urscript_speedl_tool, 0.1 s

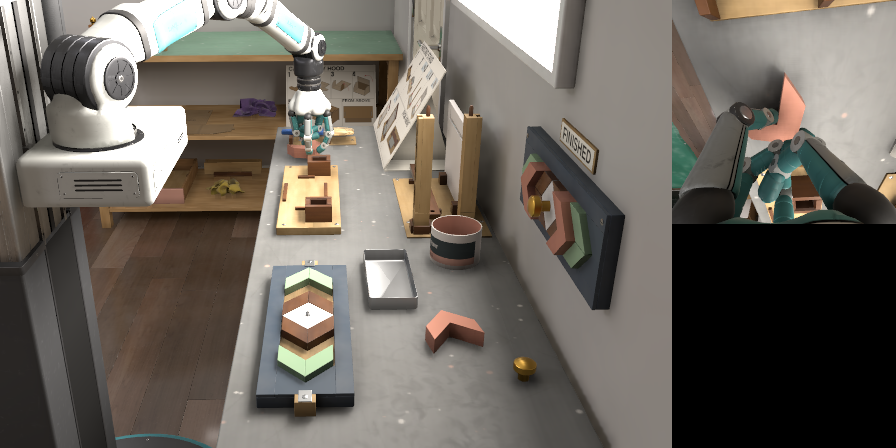R -67 584 1800, 1 100 0, 53 0 -85, 32, tips 0 -23 147, -21 7 87, 14 19 147, -15 19 147, 14 5 113. Base. Camera 622, 0 41 91, 100 0 0

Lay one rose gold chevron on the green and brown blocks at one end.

speedl(in_tool([-0.025, 0.043, -0.170, 0.00, 0.00, -0.22]), a=5)
rq_move(228)
set_thumb([0.000, 0.000, 0.000])
set_index([0.000, 0.000, 0.000])
set_middle([0.000, 0.000, 0.000])
set_ring([0.000, 0.000, 0.000])
set_little([0.000, 0.000, 0.000])
set_base([0.000, 0.000, 0.00])
